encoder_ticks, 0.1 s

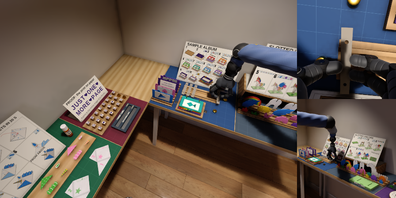R joints 82 43 -102 71 -72 -1 45, 874 -440 814, 0 0 -100, 28 96 0, 11, tips 0 -19 158, 15 15 160, -15 16 160. Torso joints 775. Base. Camera 136 -1 1588, 65 6 -75, 9 -100 -1
2980,2542,891,2859,1230,2042,2558,11,0,-19,158,15,15,160,-15,16,160,775,0,0,2048

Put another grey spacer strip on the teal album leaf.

3007,2544,876,2910,1222,2044,2483,0,0,-16,157,15,13,159,-15,13,159,774,0,0,2048
